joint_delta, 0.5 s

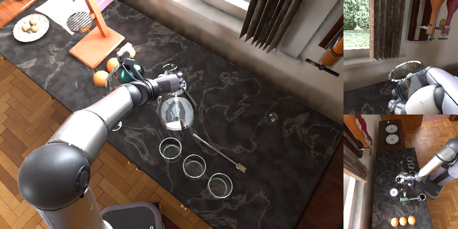R joints 157 5 -15 112 81 35 0, 535 -385 219, 67 -18 -72, -14 -98 12, 1, tips 13 33 102, 18 52 103, 4 41 104, -10 52 100. Torso joints 778. Camera 137 -369 830, 40 1 -92, -13 -99 -6

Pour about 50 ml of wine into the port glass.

R456725449448043601909499t500518493i500495499m500497498r500494497
